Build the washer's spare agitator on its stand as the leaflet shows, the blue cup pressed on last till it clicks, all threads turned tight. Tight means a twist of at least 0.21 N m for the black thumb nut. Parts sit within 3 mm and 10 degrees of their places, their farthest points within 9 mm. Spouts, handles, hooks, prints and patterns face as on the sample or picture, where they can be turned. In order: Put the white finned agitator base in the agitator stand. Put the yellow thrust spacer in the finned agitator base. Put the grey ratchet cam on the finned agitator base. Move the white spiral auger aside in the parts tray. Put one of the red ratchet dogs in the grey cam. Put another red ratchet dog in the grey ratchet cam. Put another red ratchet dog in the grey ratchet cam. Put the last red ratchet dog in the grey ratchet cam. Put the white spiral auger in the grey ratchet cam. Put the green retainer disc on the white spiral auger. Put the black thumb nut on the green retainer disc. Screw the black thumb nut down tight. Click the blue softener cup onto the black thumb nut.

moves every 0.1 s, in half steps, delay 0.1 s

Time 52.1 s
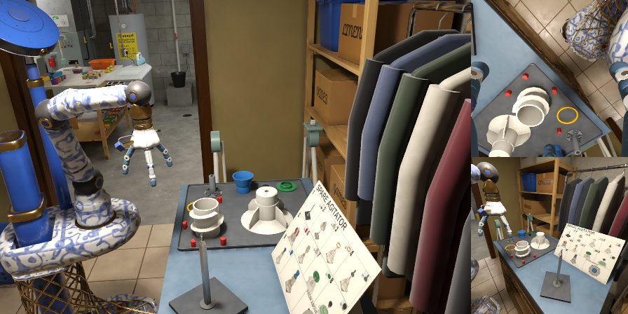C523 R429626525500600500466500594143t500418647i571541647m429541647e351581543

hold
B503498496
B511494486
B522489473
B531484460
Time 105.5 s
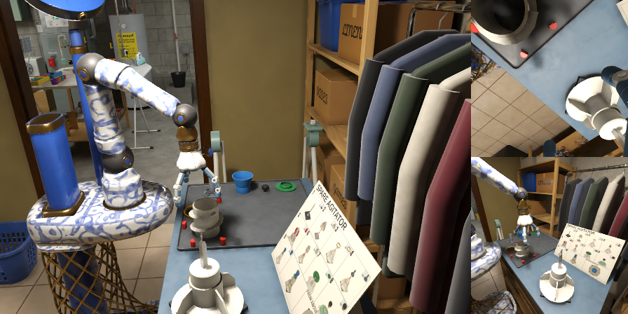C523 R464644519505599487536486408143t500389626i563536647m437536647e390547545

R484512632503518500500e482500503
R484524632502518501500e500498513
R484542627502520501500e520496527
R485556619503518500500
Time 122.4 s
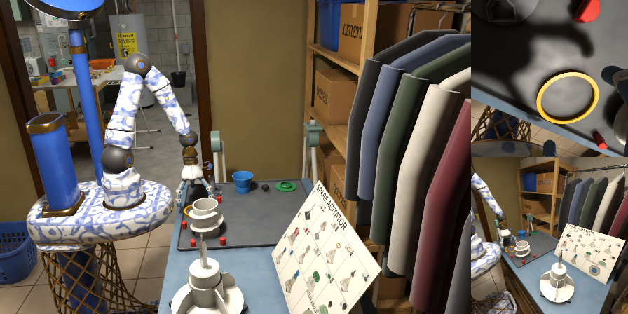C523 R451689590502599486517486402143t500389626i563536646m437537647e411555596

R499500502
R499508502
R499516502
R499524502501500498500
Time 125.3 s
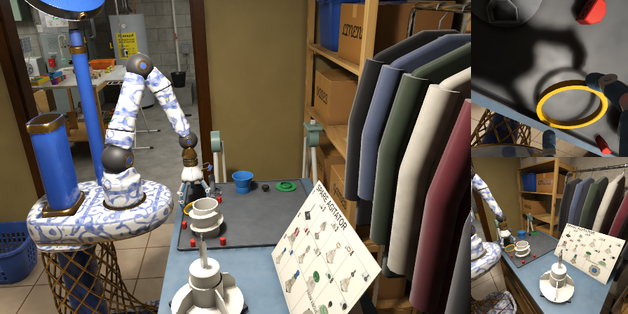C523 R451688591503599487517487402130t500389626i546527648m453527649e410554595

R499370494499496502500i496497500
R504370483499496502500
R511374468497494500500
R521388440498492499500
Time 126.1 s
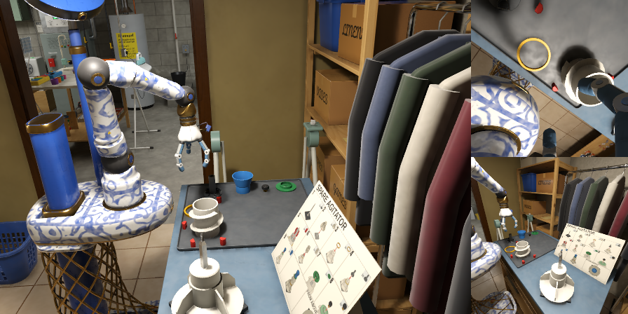C523 R456642574504599489527488405124t500389626i539523649m454526649e392550536

R543480372497488500500e487522450
R544484371497488500500e490520455
R542486371497488500500e493520458
R537486370497486500500e496524458
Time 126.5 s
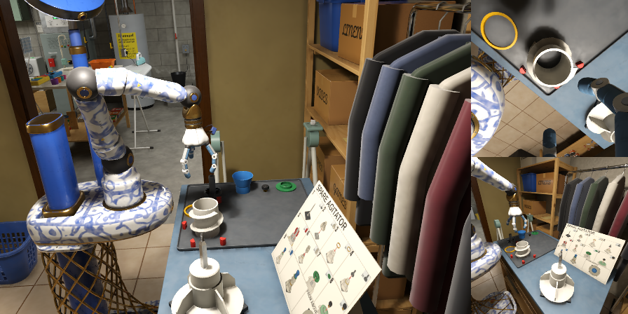C523 R465637549505599490536488407124t500389626i539523649m454526649e389555525

R531486368497486497500e494526456
R524484367497488497500e493530455
R517484366498488499500e494532454
R513484365497488500500e494534456
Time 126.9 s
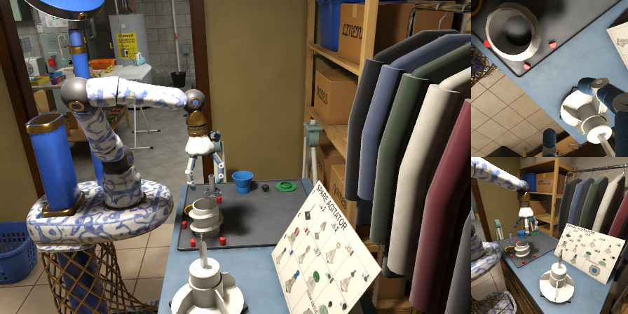C523 R471634522506599490544488411124t500389626i539523649m454526649e388561515

R505482365496488499500e495534459
R497482365497486497500e493536461
R491484366498486499500e493536461
R487496365497488500500e499538460
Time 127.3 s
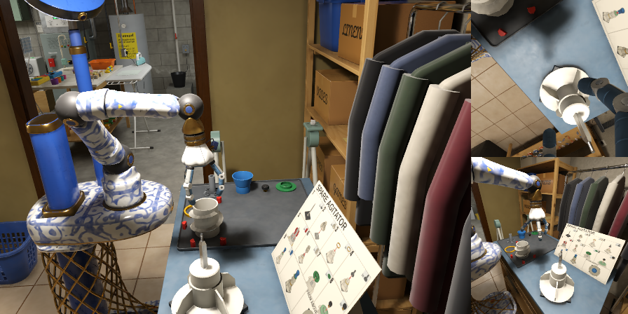C523 R473630494508599491552488416124t500389626i539523649m454526649e386568505

R486510369497488500500e503542461
R488540389497488500500e502546463
R492564413497490500500e501546464
R495564449496494499500
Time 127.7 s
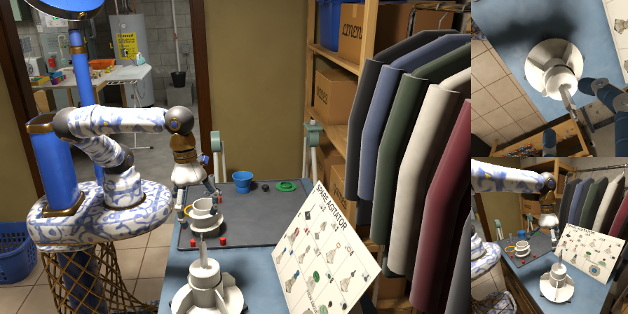C523 R470633468509599492560488421124t500389626i539523649m454526649e387578497

R497548479497496497500
R498524496
hold
hold
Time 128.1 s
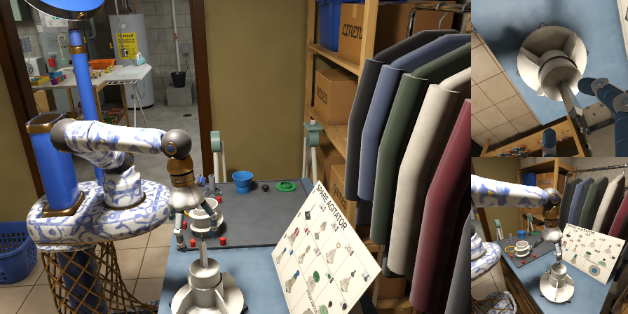C523 R469643462510599491563487423124t500389626i539523649m454526649e386583493

hold
Ri505503498m495503498
Ri511506500m489506499
hold
Ri511506499m490506498
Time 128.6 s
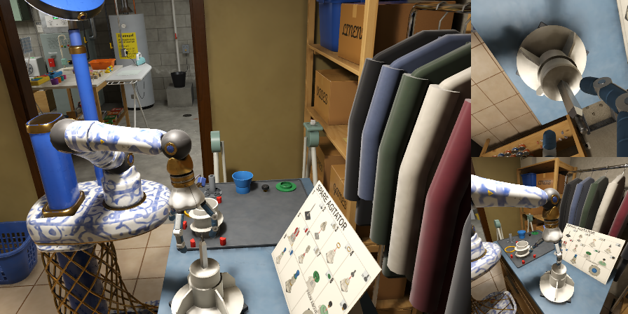C523 R469643462510599491562486423130t500389626i543525648m450529648e386583493

Ri511506498m491505498
Ri511506498
hold
Ri505503500
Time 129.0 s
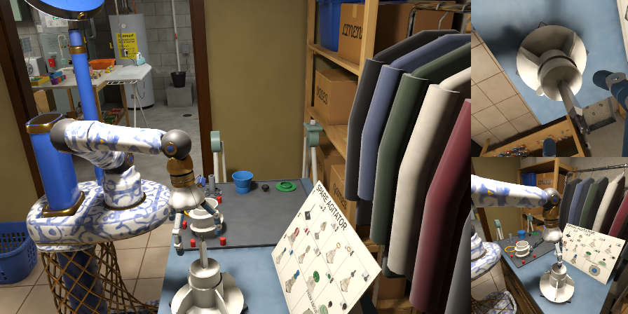C523 R469643462510599491562486423143t500389626i556533647m439535647e386583493

Ri504502500
hold
Ri502501500
hold
R500500503
R500500516500502500500
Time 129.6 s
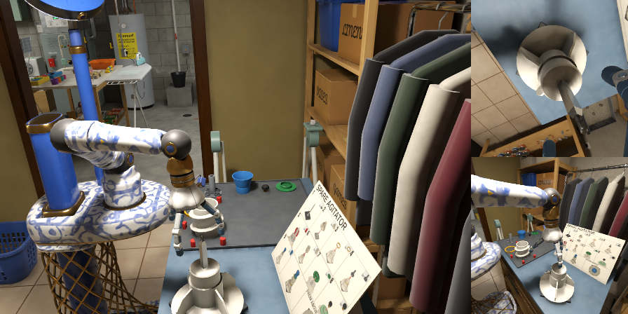C523 R469643462510599491562486423143t500389626i563536647m437536646e386583493

R498500534500504500500
R494498567500508500500
R492498595500510500500
R490498613500512503500e483462533
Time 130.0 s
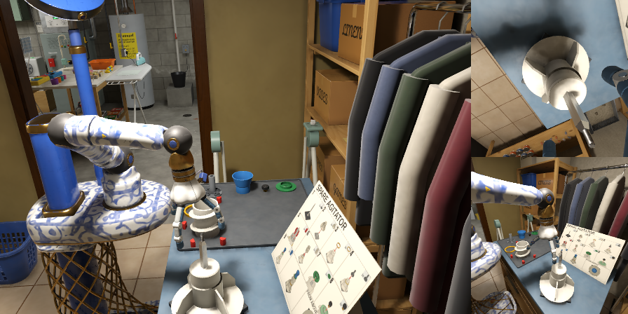C523 R469643472510599490559486421143t500389626i563537647m437536646e384580495

R490498622502512501500e488462537
R489498626502514501500e491460539
R488498628502514501500e497458542
R490500629502514501500e503458544
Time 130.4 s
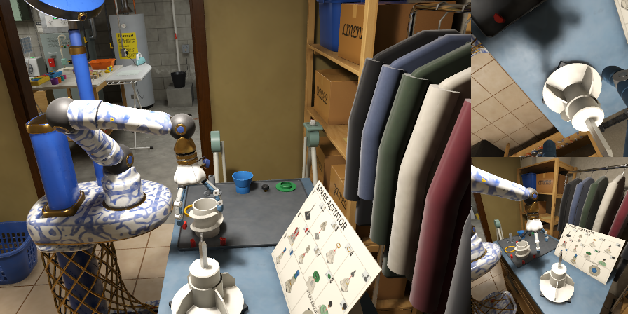C523 R466643497508599489551486415143t500389626i563537647m437536646e381571504

R491500627503514500500e507460545
R491498627503514500500e512464546
R488500628503512500500e517466545
R488506628502512501500e523466548
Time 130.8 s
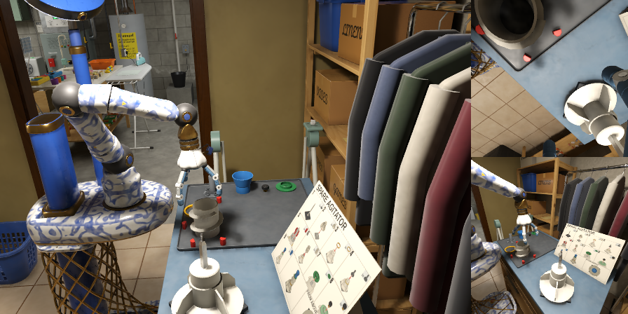C523 R464644523506599488542486410143t500389626i563537647m437536646e382562514

R488512628502514501500e531468551
R486524624503514500500e535468555
R483536621503512500500e539468563
R480550616503512500500e546468577
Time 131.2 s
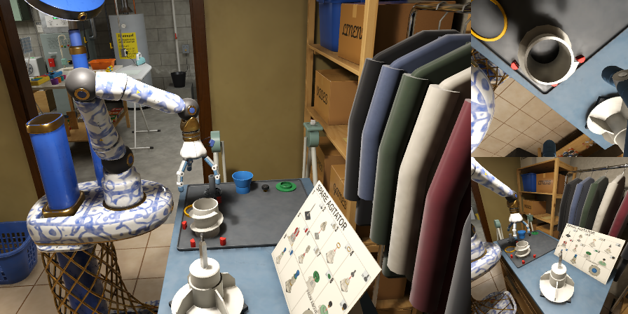C523 R461648549505599487533486407143t500389626i563537647m437536646e389555525

R482560607503512500500e546470589
R485554581503508500500e538478583
R488544555503504500500
R490538541503504500500
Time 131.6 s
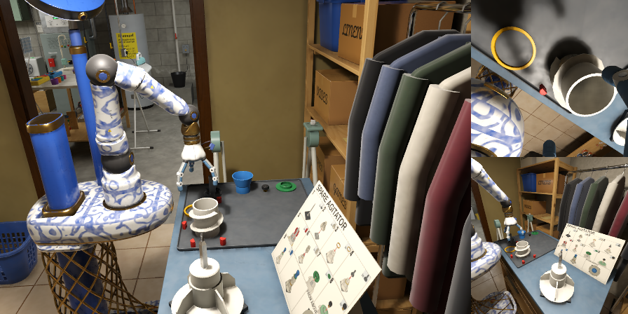C523 R458659568504599486526486405143t500389626i563537647m437536646e398548543

R487538538503504503500e506488606
R487540544502504501500e486496675
R489552551501504498500e489514693
R488570555501506498500
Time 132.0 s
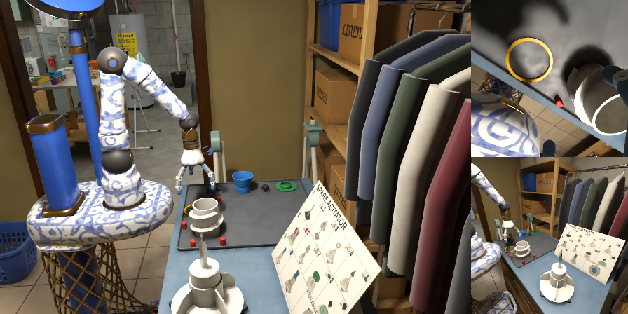C523 R455668576503599486523486404143t500389626i563537647m437536646e399546568

R484582557503506500500
R482584560503508500500
R480570553
R485548537503504500500
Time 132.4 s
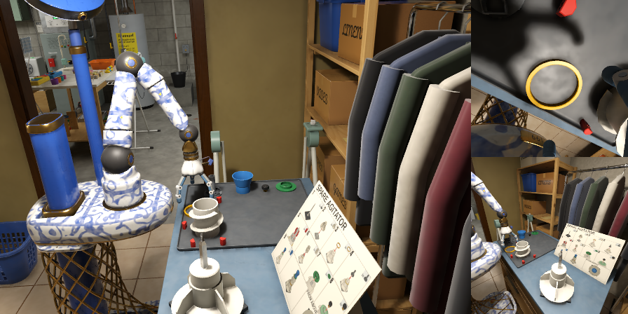C523 R452684588502599485518485403143t500389626i563537647m437536646e404554597

R492524519
hold
hold
hold
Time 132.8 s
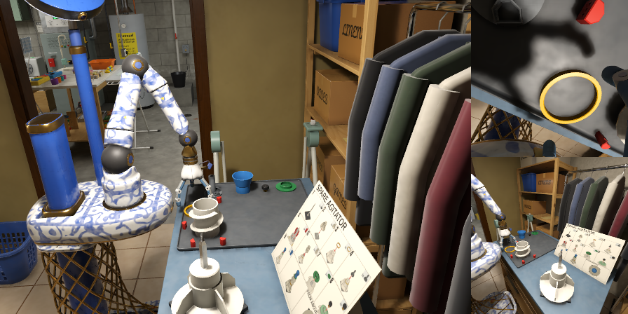C523 R450689591502599486517486402143t500389626i563537647m437536646e407557602

R500508500
R501518498
R503526497
R501528498
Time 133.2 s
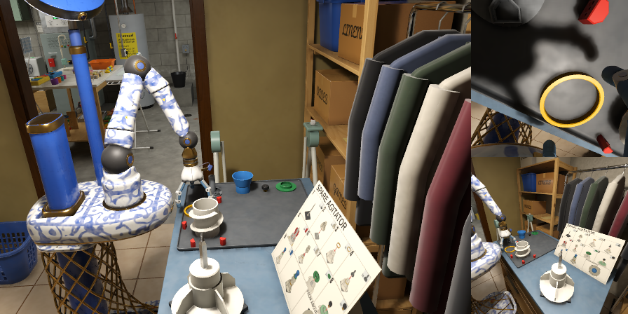C523 R451692591502599486517486402143t500389626i563537647m437536646e409558603

R500526500
R500518500
R500510500
hold
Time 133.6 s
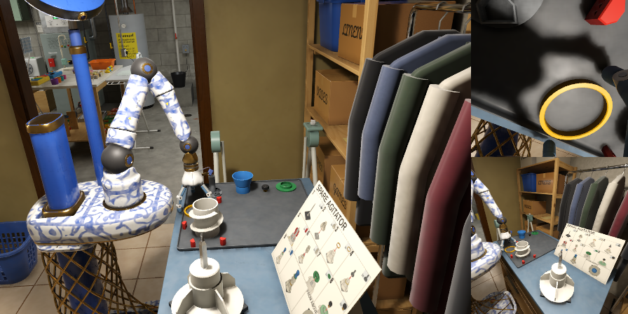C523 R451696591502599486517486402143t500389626i563537647m437536646e414560605

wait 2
Ri491494502m511494502
Ri489494502
Ri489494502m511494502
Ri489494501m511494501
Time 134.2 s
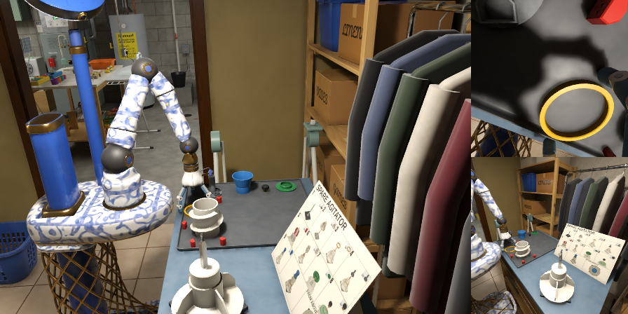C523 R450697591502599487517486402143t500389626i557533648m443533648e414561605

Ri489494501
R502500501i489494501
Ri489494501
Rm510496501
hold
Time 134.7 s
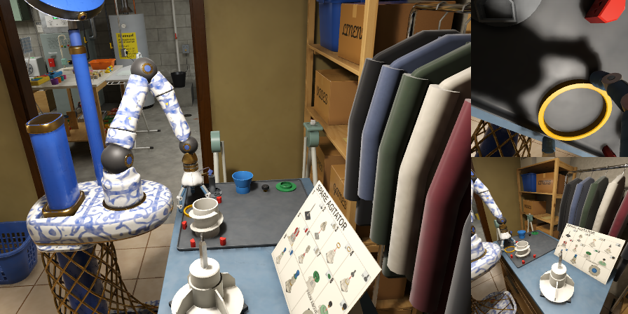C523 R451696590503599486516486402141t500389626i552529649m444531648e414560605

hold
R502484501
R502462501
R500426500499498502500
R497398497499498502500i492497500
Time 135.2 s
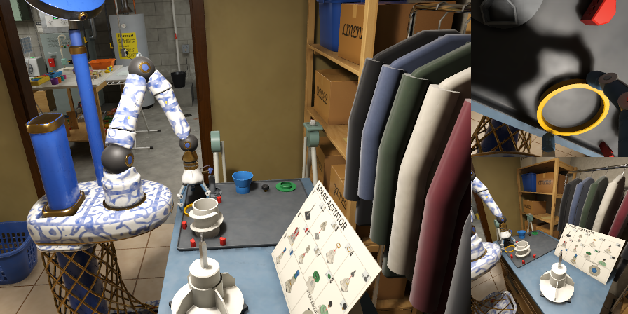C523 R451693591503599487517486402134t500389626i549526649m450528649e411558604

R497404497499498502500i494497500
R498450499
R500486500
hold
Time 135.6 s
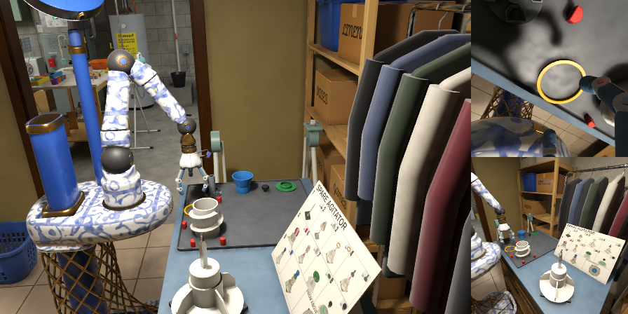C523 R451676591503599487518487403126t500389626i541523649m454527649e398551592

hold
Ri508505499m489506499
Ri510507500
Ri510507499m489506498
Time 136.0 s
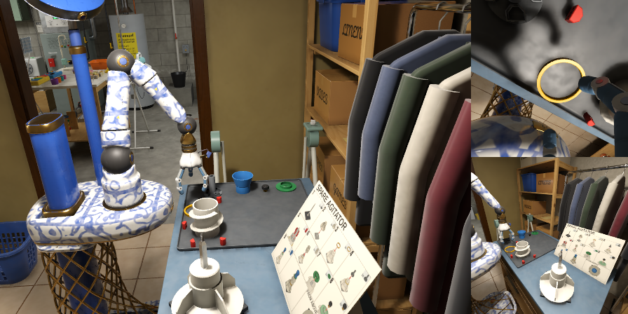C523 R451676591502599486518486403127t500389626i541523649m453528649e398551592

Ri511506499m490505498
Ri511506498
Ri511506498m495503499
Ri508505498
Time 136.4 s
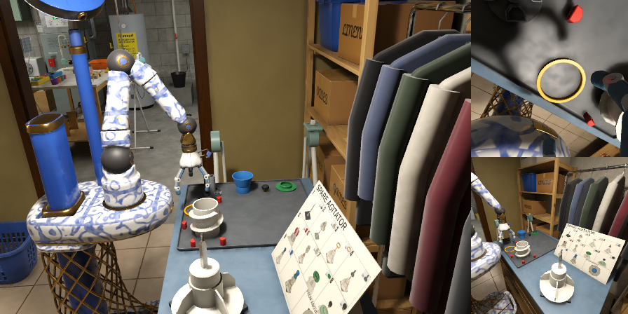C523 R451676591502599486518486403143t500389626i555531648m439535647e398551592

Ri505503499
hold
hold
R500510500
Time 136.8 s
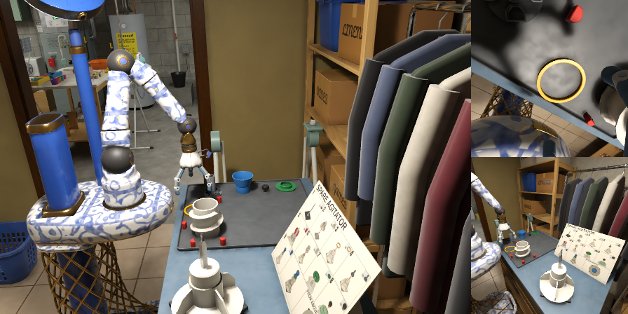C523 R451676591502599486518486403143t500389626i563536647m437536647e398551592

R500524500
R500544503500502500500
R500558503
R502550501501502498500
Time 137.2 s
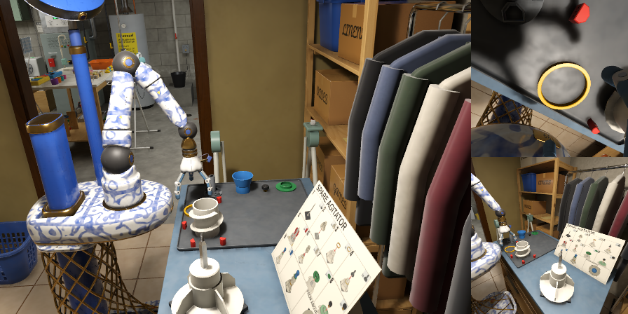C523 R451683591502599486517486403143t500389626i563536647m437536647e401553597

R500534500
R498516499
hold
hold
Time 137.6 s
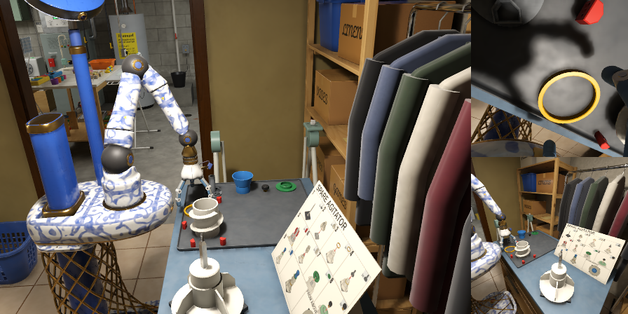C523 R451689591502599486517486402143t500389626i563536647m437536647e407557602

hold
R500508500
R500518500
R500526500
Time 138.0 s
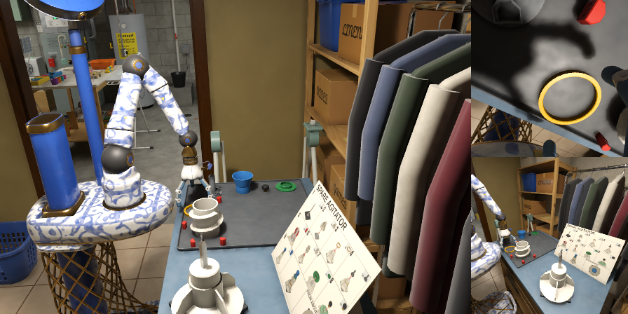C523 R450690591502599486517486402143t500389626i563536647m437536647e408557602

R500530500
R500526500
R500518500
R500508500
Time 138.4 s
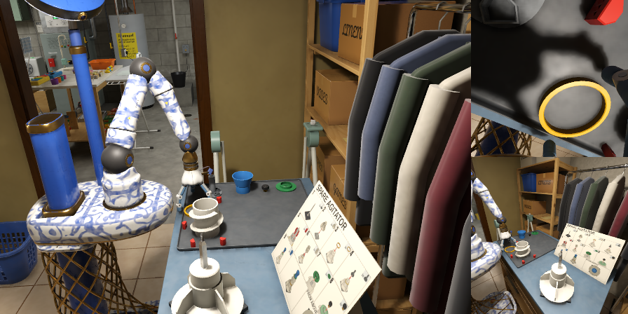C523 R451696591502599486517486402143t500389626i563536647m437536647e413560605

hold
R500500500
hold
Ri495497501m505497501
Ri489494502m511494502
hold
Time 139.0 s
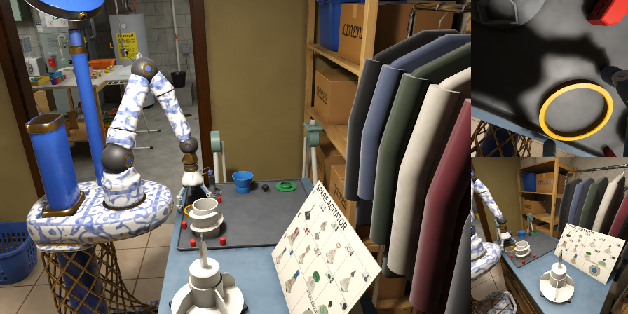C523 R451696591502599486517486402143t500389626i561535647m439535647e414561605

Ri489494501m511494501
Ri489494501m511494501
Ri490494501
Ri489494500
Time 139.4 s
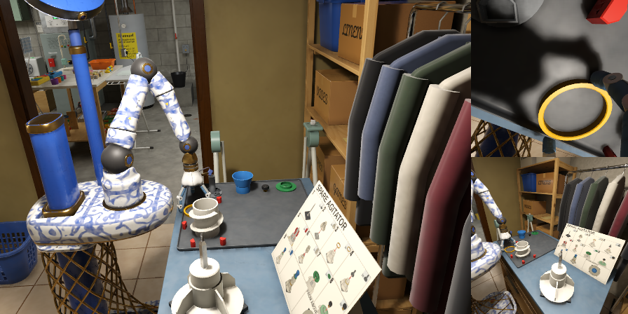C523 R450696591503599486517486402142t500389626i552530648m444531648e414561605

hold
Ri490496500
hold
Ri491498501m511495501
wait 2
R500484500i491499500
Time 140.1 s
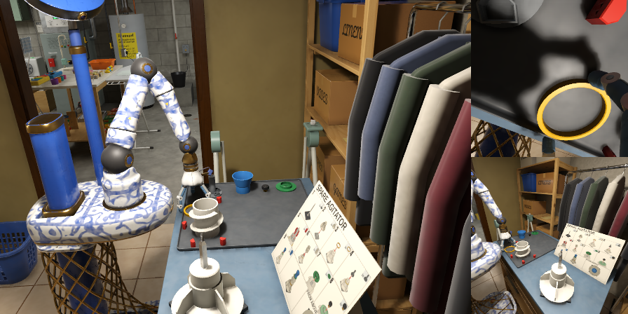C523 R450696591503599486517486402140t500389626i551528648m444531648e414560605

R500460500m511495501
R500424500i492499500
R498398499499498502500i492496500m504499500
R497382497499496502500i494495500m501500500
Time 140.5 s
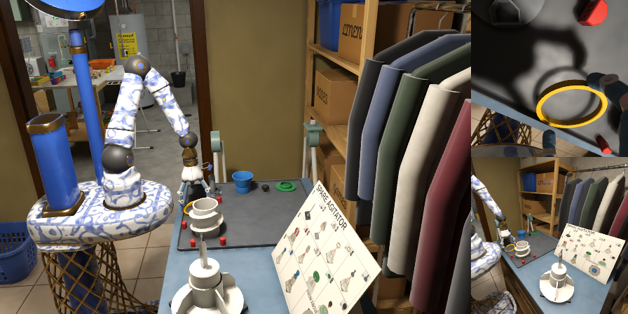C523 R451688591503599487517486402131t500389626i547527648m453526649e406556601

R497378497e450448350
R498396490497498503500e512462290
R504418480497498503500e554492280
R512430476497496500500e546514328
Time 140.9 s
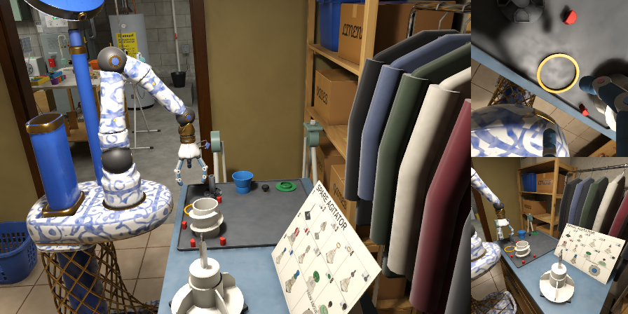C523 R450664591503599488520487403125t500389626i541523648m455526649e397546570

R515422469498496496500e513522368
R517418444498494499500e495528380
R530420413498490499500e483536382
R538438388497488500500e476542394
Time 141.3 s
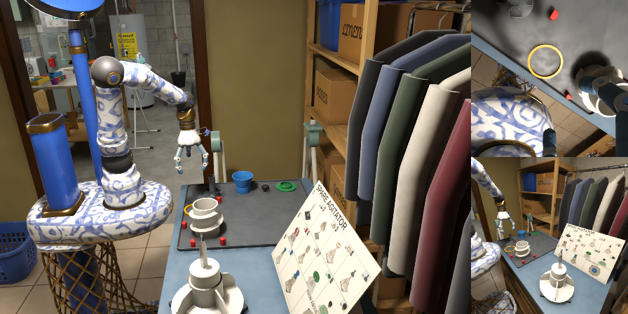C523 R453649585503599488524487404125t500389626i541523648m455526649e402550537

R541456378497488500500e472542412
R542472374499488502500e473540426
R544482371497488500500e474538437
R543486369497488500500e478536445
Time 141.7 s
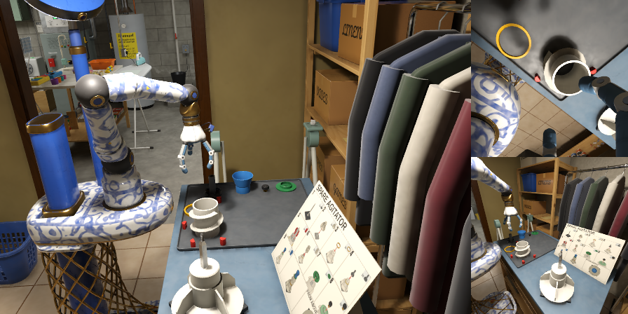C523 R461639561504599489532488406125t500389626i541523648m455526649e396559517

R540486370498488499500e481536451
R536486369498488499500e480538455
R530486366496488499500e482538459
R523484366496488499500e482538462
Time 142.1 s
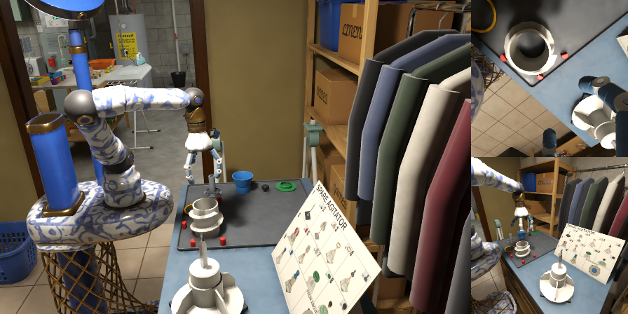C523 R469636534506599490540489409125t500389626i541523648m455526649e392568506

R515484365498488499500e482536465
R508484364498486499500e481534469
R503484365497486500500e485532474
R495484364497488500500e486532476
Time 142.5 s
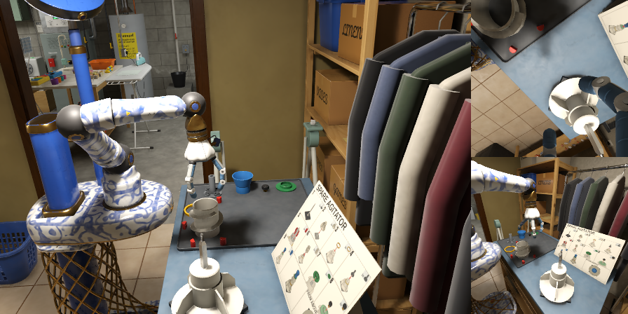C523 R473632507507599491549488414125t500389626i541523648m455526649e388576498

R490486365497488500500e491532477
R487496365498488499500e493534476
R486516372498488499500e496538476
R487546390496488499500e496544473
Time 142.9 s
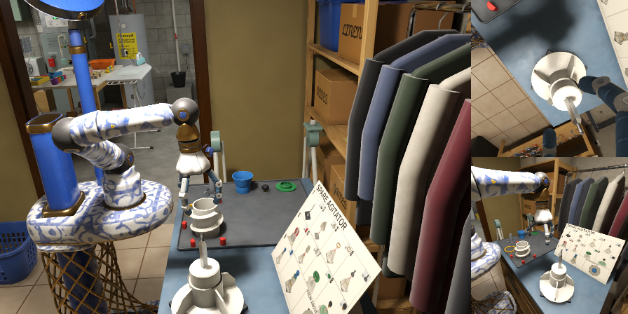C523 R471630479508599492557488418125t500389626i541523648m455526649e387583493

R489566419496490499500
R496562455497494500500
R498544483
R500522497
